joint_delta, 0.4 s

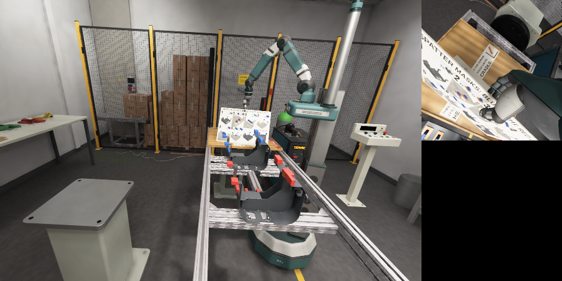R joints 19 30 117 35 62, 470 -99 261, -12 60 -79, 12 -78 -61, 37, tips 15 22 124, 22 74 124, 4 75 125. Torso joints 937. Base. Camera 250 1410 517, 30 -89 -34, -94 -34 5

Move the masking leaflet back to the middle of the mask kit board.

R500499500501500508t500494500i500503501m500502500 B500500500
